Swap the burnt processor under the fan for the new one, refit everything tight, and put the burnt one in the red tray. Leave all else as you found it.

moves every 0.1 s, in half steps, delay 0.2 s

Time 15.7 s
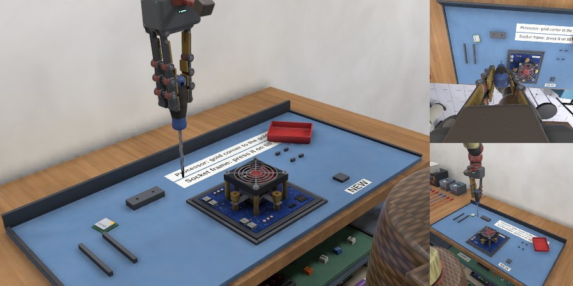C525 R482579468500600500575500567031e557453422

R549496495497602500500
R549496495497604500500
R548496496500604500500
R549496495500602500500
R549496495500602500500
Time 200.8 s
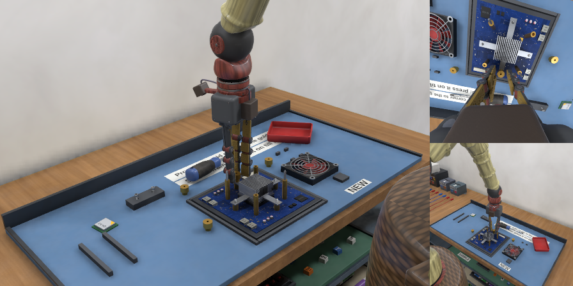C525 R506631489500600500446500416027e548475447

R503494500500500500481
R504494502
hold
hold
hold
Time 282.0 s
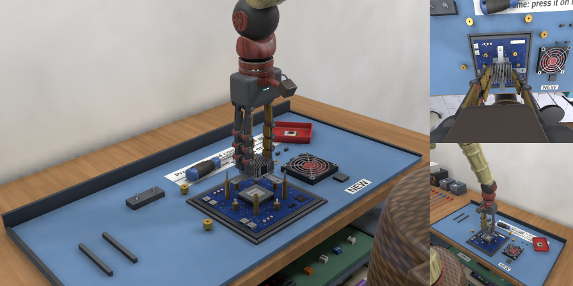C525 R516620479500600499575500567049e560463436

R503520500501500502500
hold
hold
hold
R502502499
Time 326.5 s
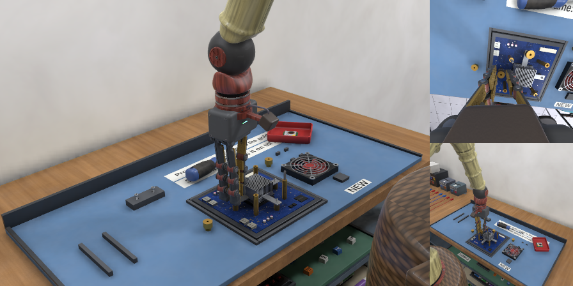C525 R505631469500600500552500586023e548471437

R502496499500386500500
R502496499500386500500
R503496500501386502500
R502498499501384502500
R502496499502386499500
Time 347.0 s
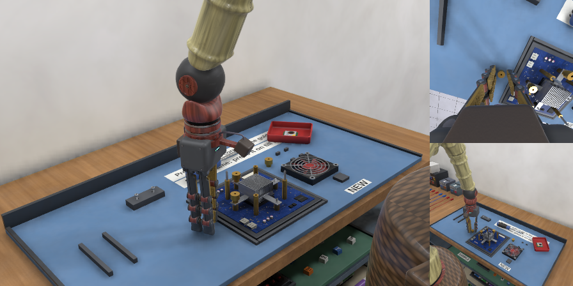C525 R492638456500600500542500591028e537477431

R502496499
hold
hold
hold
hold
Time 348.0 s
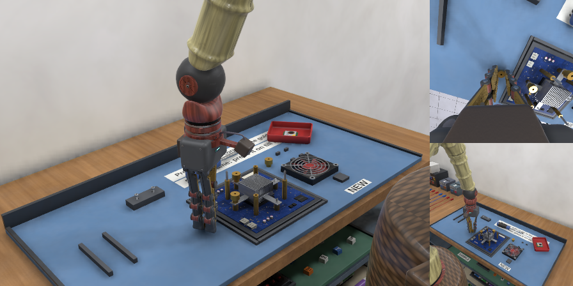C525 R492638456500600500542500591016e537477431

hold
R503488500
R503474500500494500500
R502450499500462500500
R503430498500428500500
R506422501502412499500
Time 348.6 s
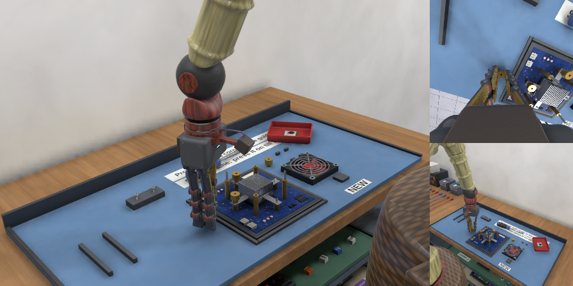C525 R492636456500600500540500592016e538475431

R512430503502410499500
R526448508502410499500
R544466514499410498500
R563484522499404498500
R578494525502398499500
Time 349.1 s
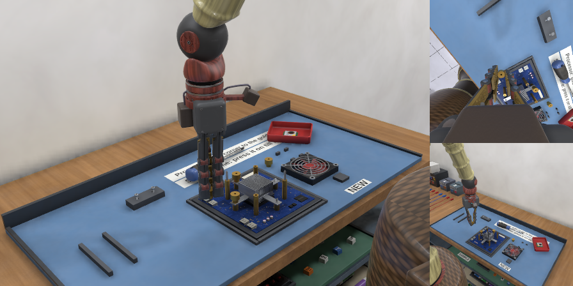C525 R494619457500600500467499594016e549465426

R585498528503396500500
R583496529503396500500
R582496527502400499500
R574500523502406499500
R555510518502418499500
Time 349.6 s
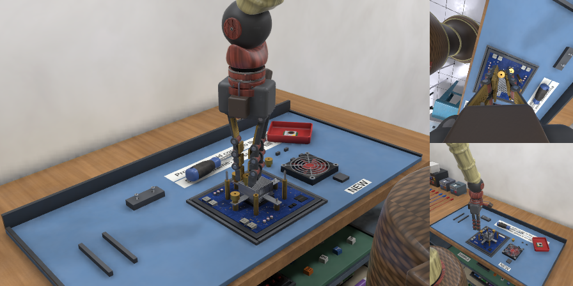C525 R515617465499600500403499523016e562460428

R537520512503428498500
R518534506503434498500
R507544499502440499500
R503538498500462500500
R503522500
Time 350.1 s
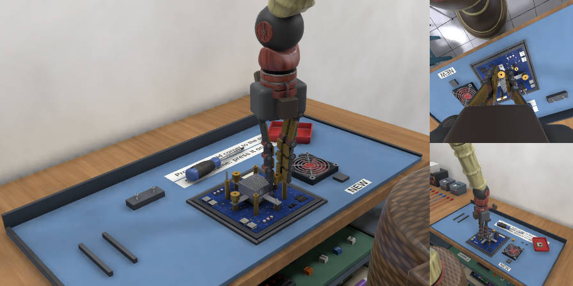C525 R525622468500600500408500460016e563462431

R503506500
hold
R502496499500500500500
hold
hold
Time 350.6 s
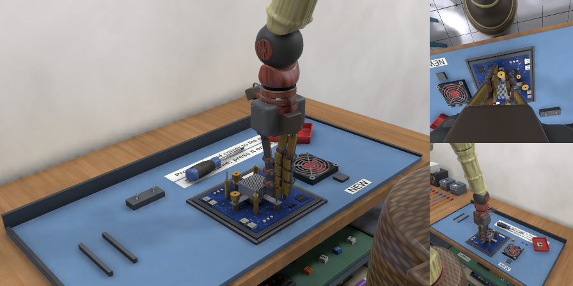C525 R526628468500600500416500445016e560465434

R502504499
R503508498
R503510498
R503508500
R503504500
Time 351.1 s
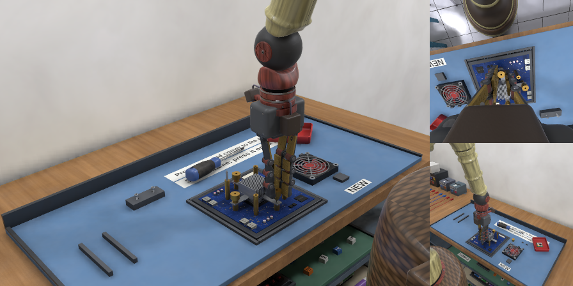C525 R525629468500600500416500445016e559466435

hold
hold
R503500500501546502500
R501500502501592502500
R501500502501614502500
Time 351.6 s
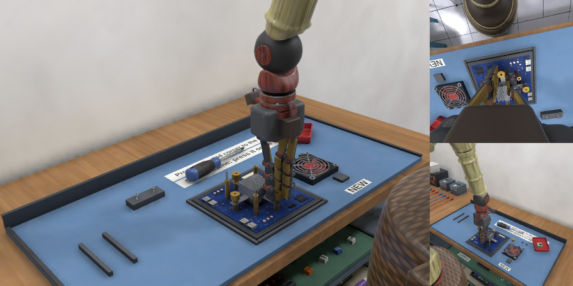C525 R525630468500600500416500445016e559467436

R501500502500616500500
R501500502498616501500
R503500500500614503500
R503500500501616502500
R503500500500616500500
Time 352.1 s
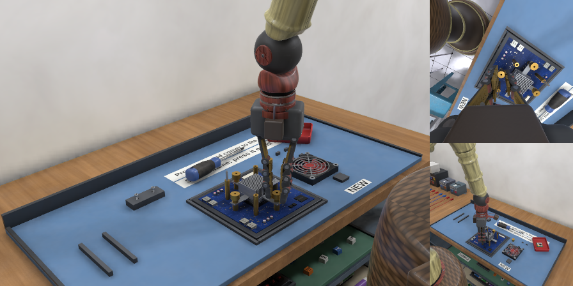C525 R525630468500600500407500536016e559467436

R503500500500616500500
R503500500500616500500
R503500500500616500500
R503500500500616503500
R503500500500616503500
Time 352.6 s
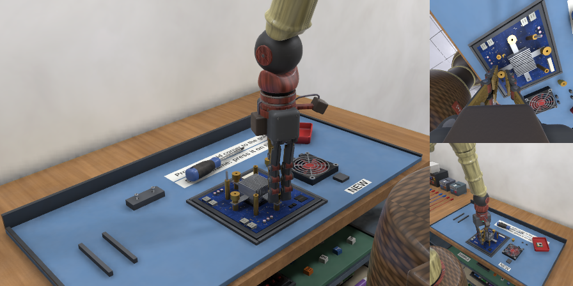C525 R525630468500600500484500599016e558467436

R503500500500616500500
R503500500500614500500
R503500500498614501500
R503500500500616503500
R503500500501616502500
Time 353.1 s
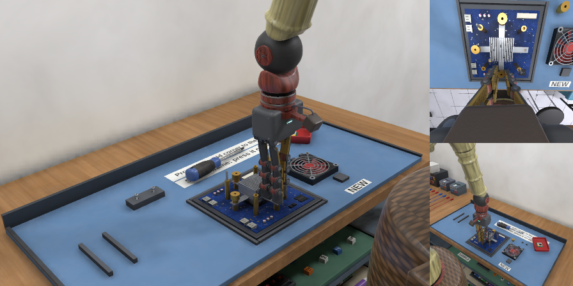C525 R526630468500600500577500564016e559467436

R503500500500616500500
R503500500498616501500
R503500500501616502500
R503500500501616502500
R503500500501616502500
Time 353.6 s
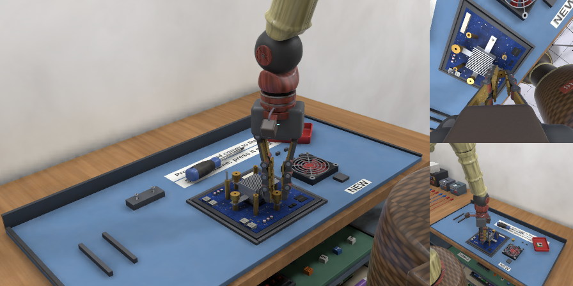C525 R526630468500600500594500465016e559467436

R503500500500616500500
R503500500498616501500
R503500500501616502510
R503500500500616500508
R501500502500608500500
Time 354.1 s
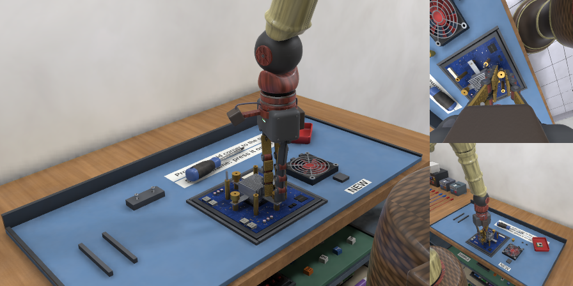C525 R526630468500600500517500401016e559467436

R503500500500570500500
hold
hold
hold
R502496499
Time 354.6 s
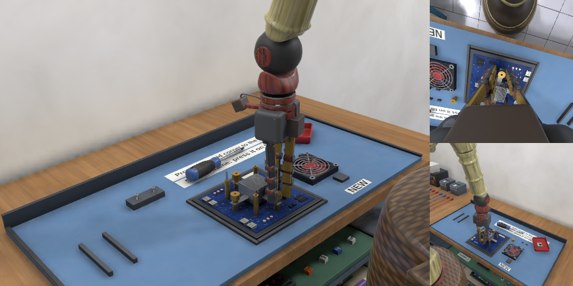C525 R526631468500600500447500415024e558467436

hold
hold
hold
R502496499501454502500
R503496498501408502500
R503498498500388500500
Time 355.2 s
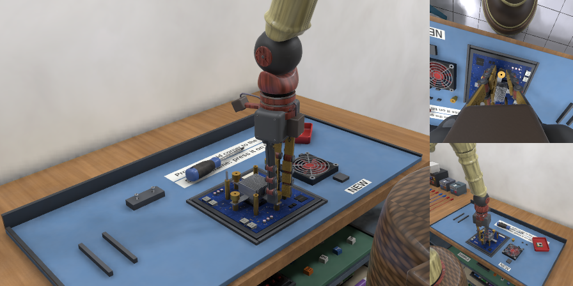C525 R525631468500600500450500413024e558467436

R504498499500386500500
R503498500500386500500
R504496499502386499500
R504496499502386499500
R503496500500386500500
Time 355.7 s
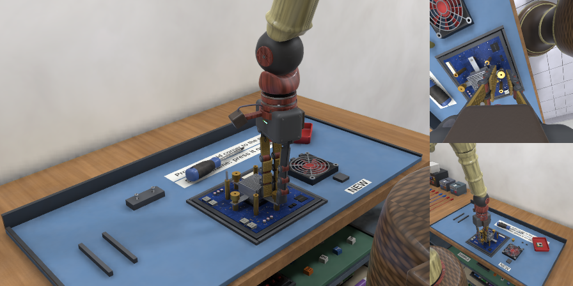C525 R526631468500600500548500412024e559467436

R503498500500386500500
R503498500500386500500
R503498500500386500500
R503496500500386500500
R503496500502386499500
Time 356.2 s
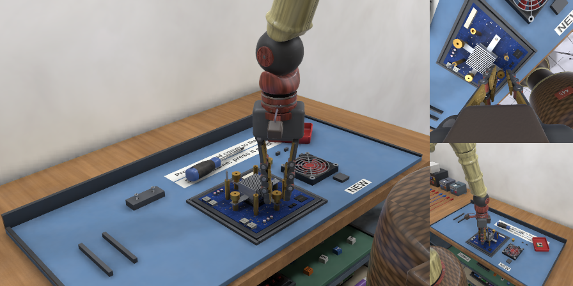C525 R526631468500600500600500507024e559467436

R503496500502386499500
R502498499500386500500
R502498499500384500500
R501496502500386500500
R500496500500386500500
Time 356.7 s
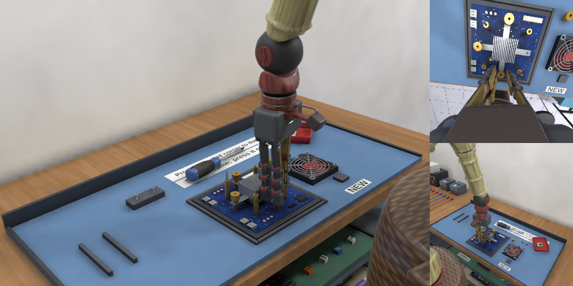C525 R526631468500600500553500585024e559467436

R502496499500386500500
R502498499501386502500
R502498499501386502500
R502498499502386499500
R502496499502386499500
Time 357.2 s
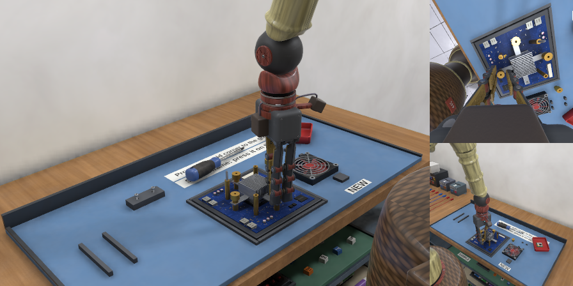C525 R525631468500600500444500583024e559467436

R502496499500386500500
R503496498500386500500
R503498498500386500484
R502498499501386502500
R503496500501392502500
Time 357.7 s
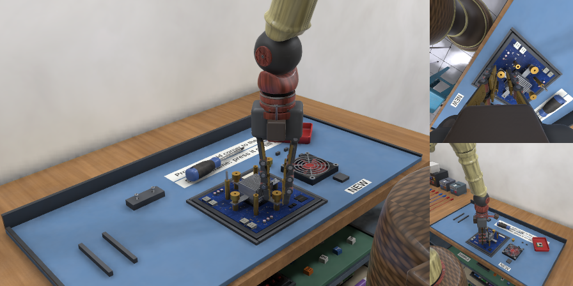C525 R525631468500600500400500504024e558467436

R504496499500432500500
R504496499500474500500
hold
hold
hold
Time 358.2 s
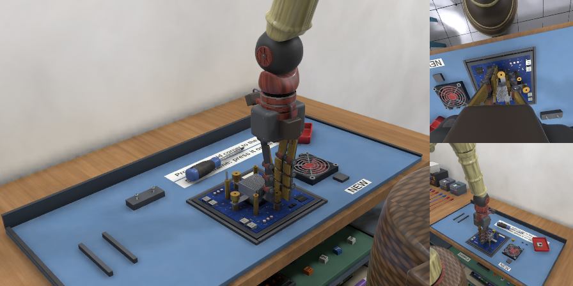C525 R525631468500600500417500445017e559467436

hold
R503496500500546500500
R503496500500594500500
R503496500500614500500
R503498500500614500500
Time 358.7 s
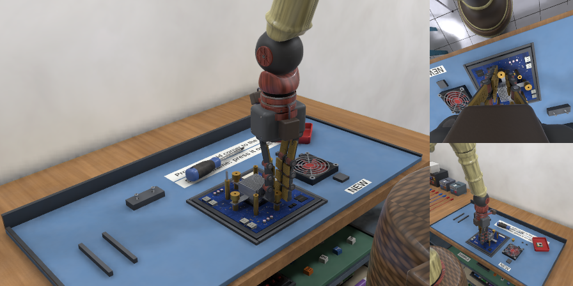C525 R525631468500600500407500464016e559467436

R503496500498614501500
R503496500498614501500
R503496500500614500500
R503496500500614500500
R503496500500614500500
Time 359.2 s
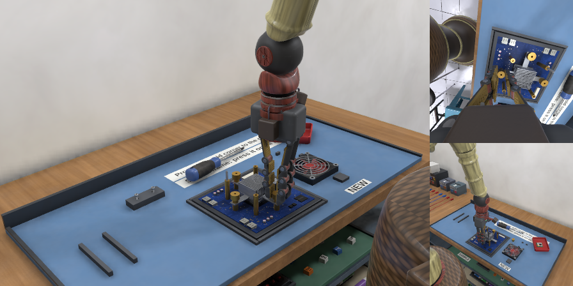C525 R525631468500600500422500563016e559467436

R503496500498614501500
R503496500498614501500
R503496500500614500500
R503496500500614500500
R503496500500616500500
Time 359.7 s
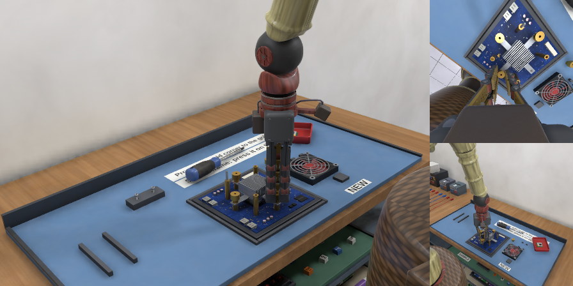C525 R526631468500600500515500599016e559467436

R503496500500616500500
R503496500500614503500
R503496500501614502500
R503496500500614500500
R503496500498614501500
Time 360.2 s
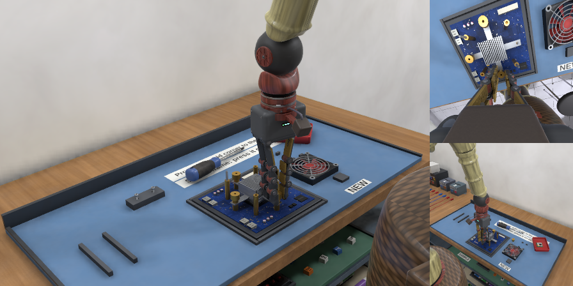C525 R526631468500600500593500536016e558467436

R503496500501614502500
R503496500501614502500
R503496500500614500500
R503496500500614500500
R503498500500614500500
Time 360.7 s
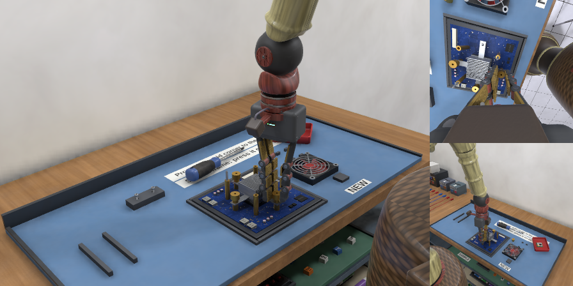C525 R526631468500600500578500437016e558467436

R503498500500614500500
R503496500500614500510
R503498500500614500507
R503498500500606500500
R503498500500568500500
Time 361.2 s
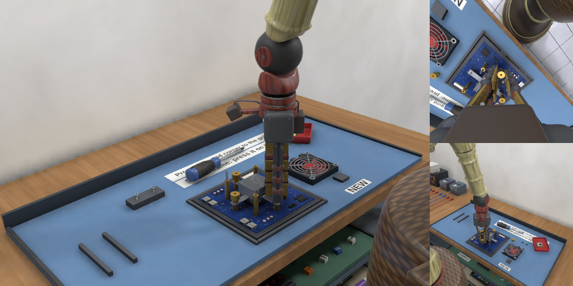C525 R525631468500600500485500401016e558467436

hold
hold
R502496499
hold
hold
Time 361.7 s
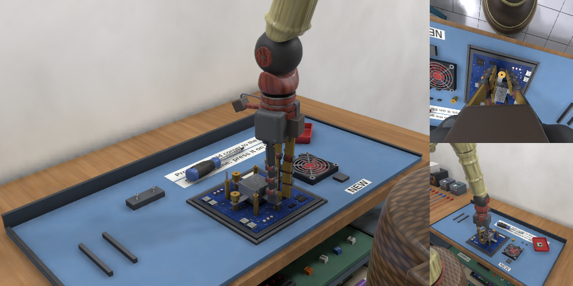C525 R526631468500600500447500415023e558467436

hold
R503498498501454502500
R503498498501408502500
R503496498500388500500
R504496499500386500500
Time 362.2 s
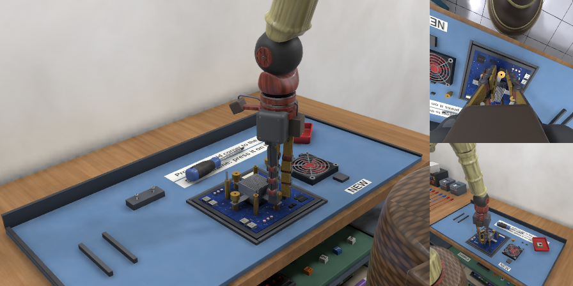C525 R525631468500600500467500405023e558467436

R504496499500386500500
R504498499502386499500
R503498500502386499500
R503498500500386500500
R503496500500386500500
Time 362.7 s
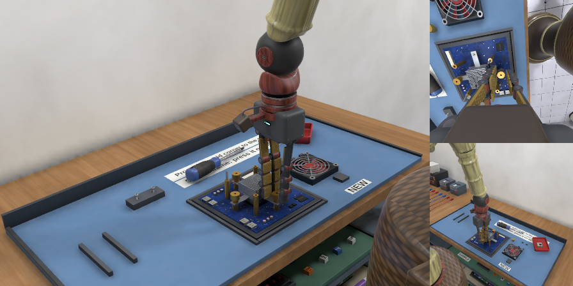C525 R526631468500600500565500424023e559467436

R503496500500386500500
R503496500500386500500
R503498500500386500500
R503498500502384499500
R502496499502384499500
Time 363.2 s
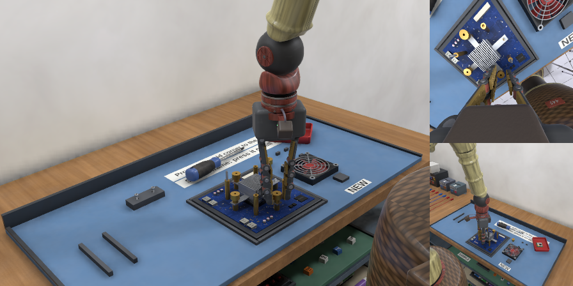C525 R526631468500600500598500518023e559467436

R502496499500386500500
R502496499500386500500
R503498500500386500500
R500496500500386500500
R502498499500386500500
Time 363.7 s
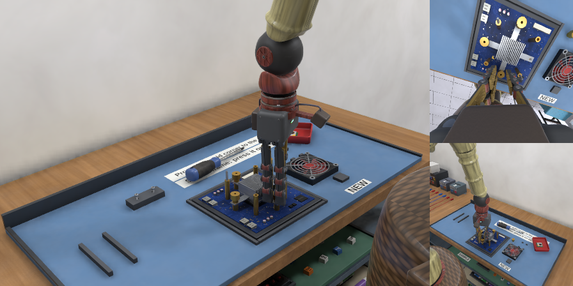C525 R526631468500600500533500594023e558467436

R502496499501386502500
R502498499501386502500
R502496499503386500500
R502498499502386499500
R502496499502386499500
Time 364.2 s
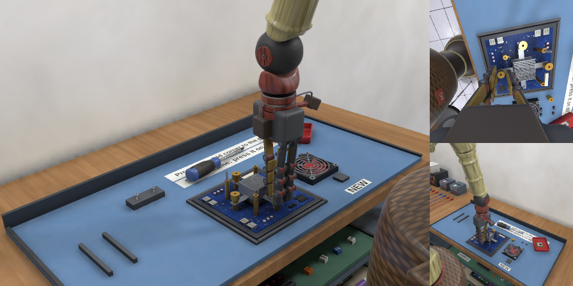C525 R525631468500600500435500576023e559467436

R502498499500386500500
R503496498500386500485
R504496499500386500500
R503496500500394500500
R503498500500432500500
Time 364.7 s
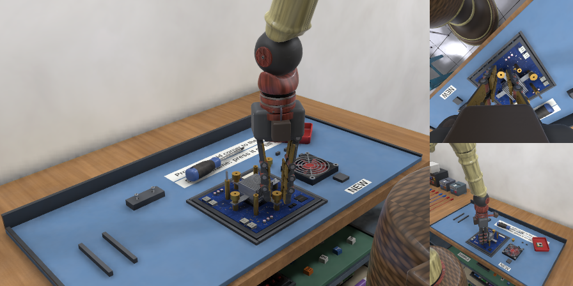C525 R525631468500600500402500483023e558467436

hold
hold
hold
R504498499500500500500
hold
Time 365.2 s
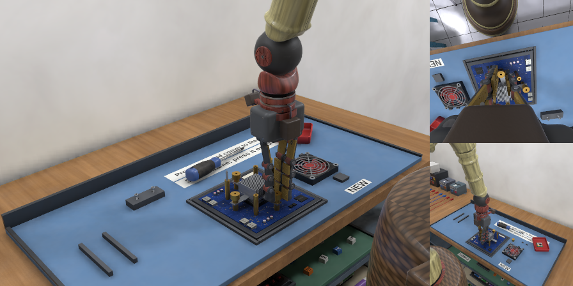C525 R525631468500600500416500445017e558467436

hold
R504498499500546500500
R503498500500594500500
R503498500500614500500
R503498500500614500500
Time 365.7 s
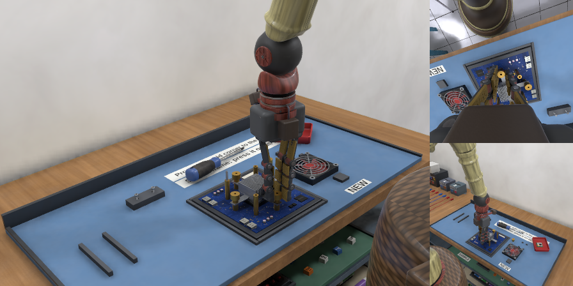C525 R525631468500600500403500474016e558467436

R503498500500614500500
R502498499500614500500
R502498499500614500500
R502498499500614503500
R502498499500614503500
